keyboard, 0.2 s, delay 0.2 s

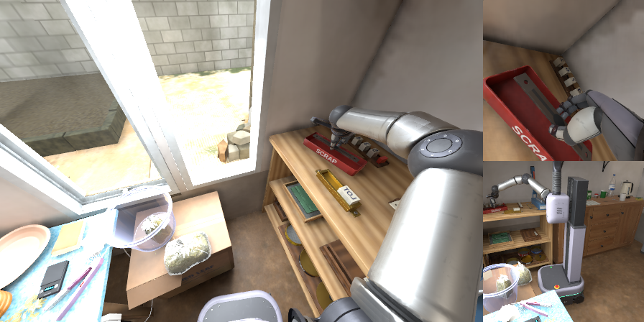R 381 431 503, 3 100 1, 81 -3 59, 18, tips 13 24 104, 20 54 105, 5 54 105, -8 36 47. Base. Head -7 46. Camera 1282, 0 72 70, 100 0 0

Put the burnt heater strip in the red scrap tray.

> f6 x15
